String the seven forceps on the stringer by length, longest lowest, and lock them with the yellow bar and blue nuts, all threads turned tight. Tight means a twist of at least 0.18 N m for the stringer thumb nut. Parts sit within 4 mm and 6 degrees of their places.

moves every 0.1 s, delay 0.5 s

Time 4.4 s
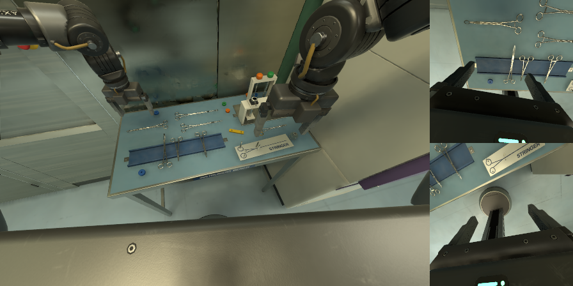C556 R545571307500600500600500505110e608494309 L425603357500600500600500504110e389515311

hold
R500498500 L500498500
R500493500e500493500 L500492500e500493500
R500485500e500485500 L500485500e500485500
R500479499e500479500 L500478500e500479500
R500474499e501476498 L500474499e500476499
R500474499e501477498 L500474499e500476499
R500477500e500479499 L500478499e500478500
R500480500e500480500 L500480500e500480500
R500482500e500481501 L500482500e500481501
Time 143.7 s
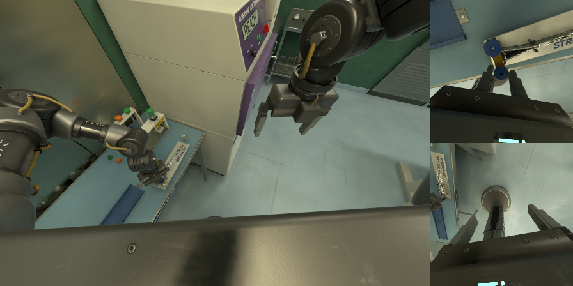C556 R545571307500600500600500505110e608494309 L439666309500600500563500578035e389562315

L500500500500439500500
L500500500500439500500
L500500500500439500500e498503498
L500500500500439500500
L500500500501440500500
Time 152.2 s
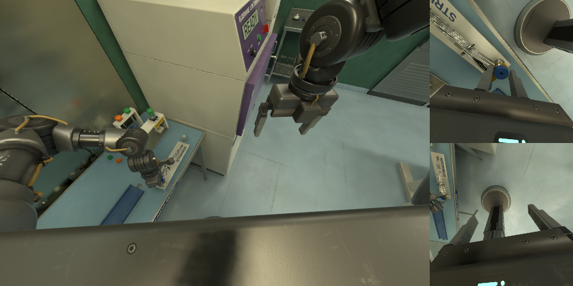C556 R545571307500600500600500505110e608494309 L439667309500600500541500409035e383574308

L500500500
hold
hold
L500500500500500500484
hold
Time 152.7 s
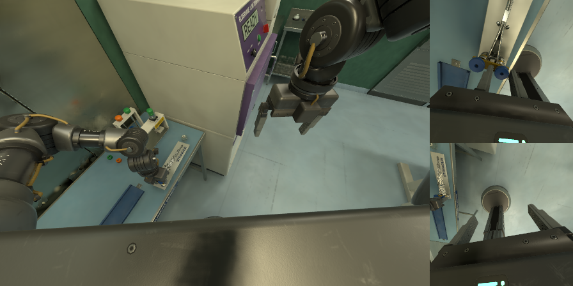C556 R545571307500600500600500505110e608494309 L439667309500600500600500490035e384573308

hold
hold
L500500499500504500500
L500500499500525500500
L500500499500547500500e501495503
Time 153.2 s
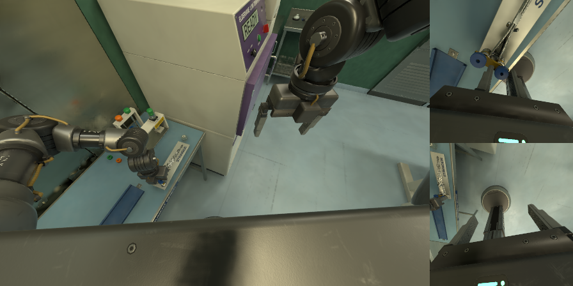C556 R545571307500600500600500505110e608494309 L439667309500600500600500496028e384573308

L500500499500558500500
L500500500500560500500
L500500500500561500500e502495503
L500500500500561500500
L500500500500560500500
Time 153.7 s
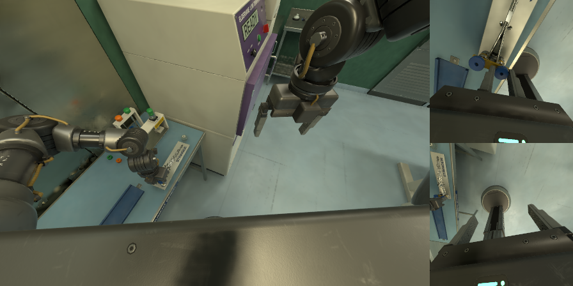C556 R545571307500600500600500505110e608494309 L439667309500600500592500462028e384573309

L500500500500561500500e502495503
L500500500500561500500
L500500500500561500500
L500500500500560500500e503493504
L500500500500561500500
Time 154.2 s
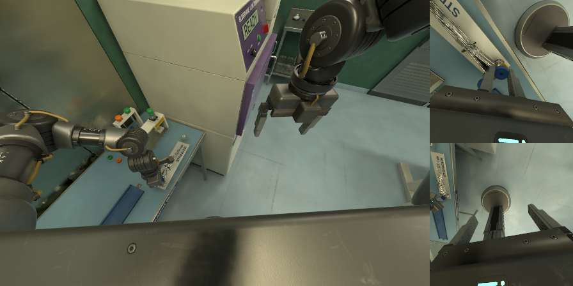C556 R545571307500600500600500505110e608494309 L439667309500600500506500400028e385570310

L500500500500560500500
L500500500500561500500
L500500500500561500500
L500500500500561500500e504494504
L500500500500560500500
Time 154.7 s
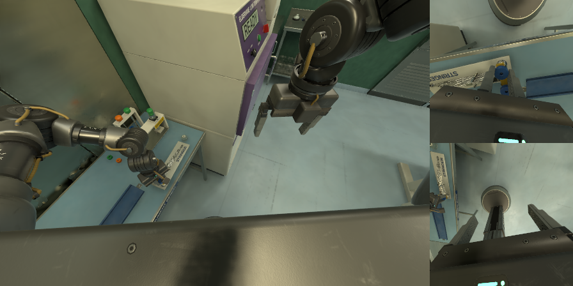C556 R545571307500600500600500505110e608494309 L439667309500600500408500460028e386567312

L500500500500561500500
L500500500500560500500e504494504
L500500500500561500500
L500500500500560500500
L500500500500560500500
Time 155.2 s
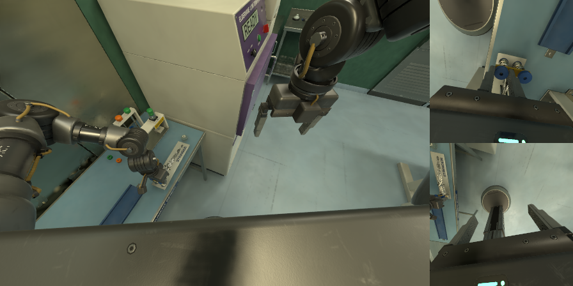C556 R545571307500600500600500505110e608494309 L439667309500600500424500565028e387565313

L500500500500561500500e499502499
L500500500500561500500
L500500500500561500500
L500500499500556500510
L500500499500535500507
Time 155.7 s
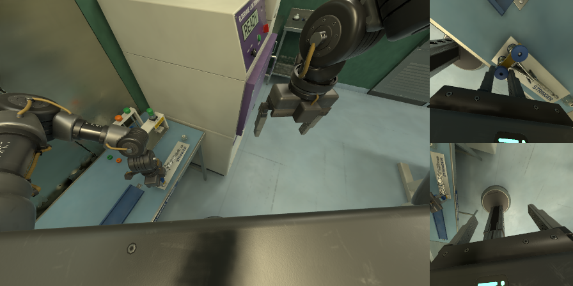C556 R545571307500600500600500505110e608494309 L439667309500600500513500599028e389563315

L500500500500514500500
hold
L500500500500496500500
L500500500500475500500
L500500500500454500500
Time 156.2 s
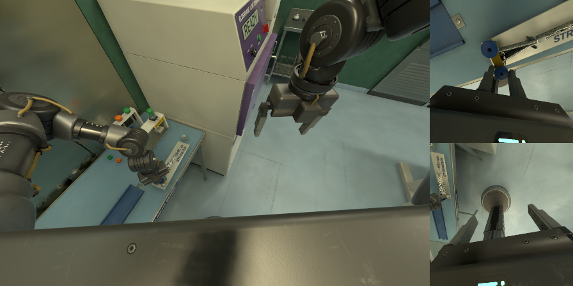C556 R545571307500600500600500505110e608494309 L439667309500600500589500545038e389562315

L500500500500444500500e497504497
L500500499501443500500
L500500500501442500500
L499500500500442500500
L500500500500442500500e498504498
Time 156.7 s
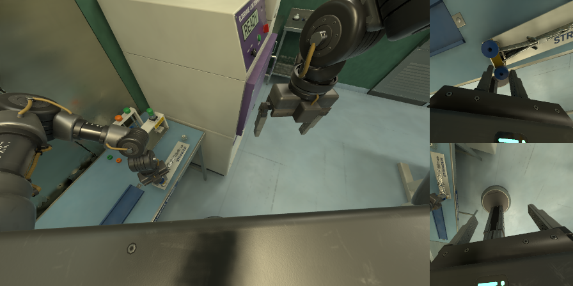C556 R545571307500600500600500505110e608494309 L439667309500600500571500571035e388564314

L500500500500442500500
L500500500500442500500
L500500500500441500500e498503498
L500500500501442500500
L500499500501442500500
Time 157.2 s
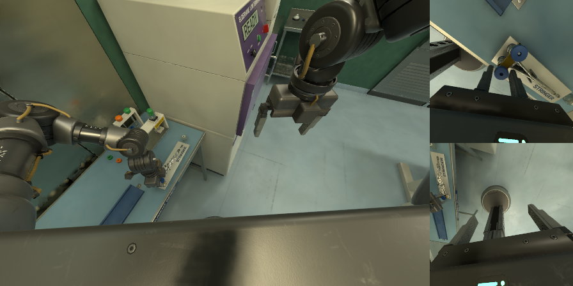C556 R545571307500600500600500505110e608494309 L439667309500600500472500596035e387566313

L500500499500442500500
L500500499500442500500e500503499
L500500500500442500500
L500500501500441500500
L500500500500441500500
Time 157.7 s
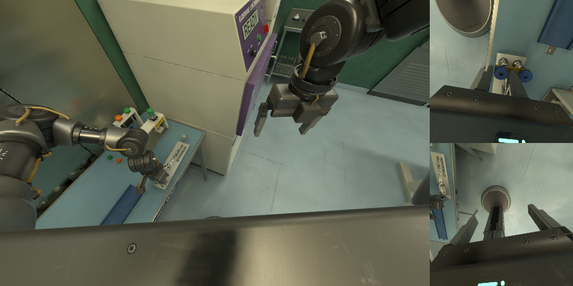C556 R545571307500600500600500505110e608494309 L439667309500600500402500522035e385569311

L500500499500442500500e499503498
L500500499500442500500
L500500500500442500500
L501500500500442500500
L500500500500442500500e499504498
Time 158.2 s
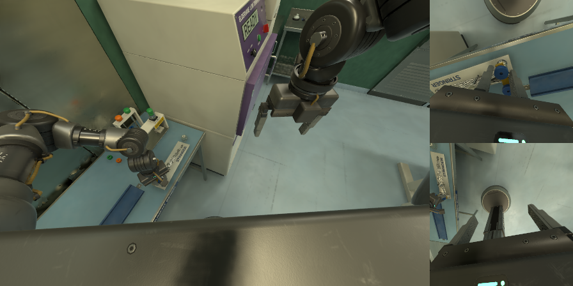C556 R545571307500600500600500505110e608494309 L439667309499600500434500425035e384571310

L500500500500442500500
L500499500501446500500
L500500500500466500500
L500500500500487500500
hold
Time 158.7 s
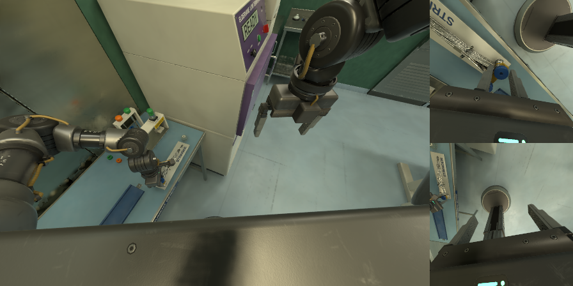C556 R545571307500600500600500505110e608494309 L439667309499600500544500410035e384574308

hold
L500500500500500500465
hold
hold
hold
